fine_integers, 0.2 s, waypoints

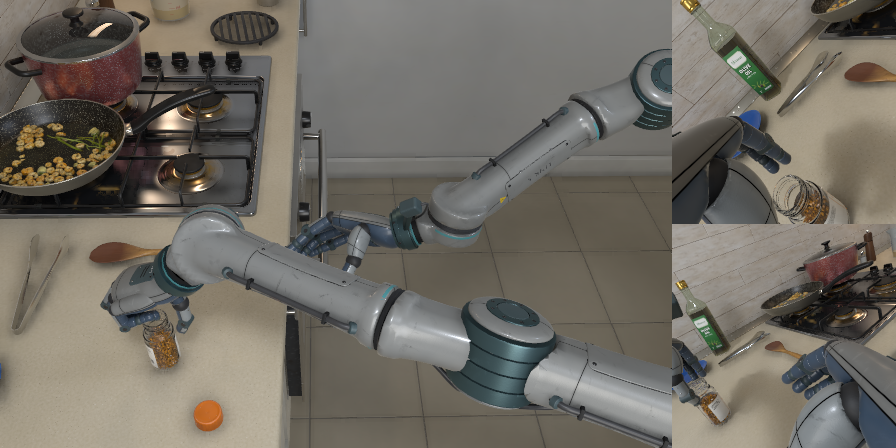R 657 202 119, 24 83 -51, 96 -28 0, 80, tips 15 0 122, 21 95 121, 4 95 122, -12 95 120, -28 95 102. L 787 395 97, 4 1 -100, -90 -42 -4, 65, tips 15 -7 122, 24 -87 123, 6 -87 123, -8 -29 72, -17 -31 64. Camera 255 702 810, 42 -59 -69, -81 -59 1
65744,20242,11880,-18409,-13855,-10548,8015,1482,-29,12181,2108,9450,12131,399,9522,12250,-1234,9509,11967,-2794,9474,10198,78653,39469,9680,-26253,16673,-437,6497,1534,-706,12229,2381,-8668,12308,618,-8737,12325,-823,-2942,7194,-1748,-3106,6358

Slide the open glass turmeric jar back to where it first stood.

65738,20342,11841,-18364,-13847,-10580,8148,1511,-65,12220,2119,9523,12126,403,9526,12246,-1231,9528,11964,-2827,9435,10221,78716,39481,10976,-26390,16537,-428,6478,1538,-729,12230,2376,-8723,12287,611,-8867,12322,-917,-3110,7726,-1804,-3198,6808
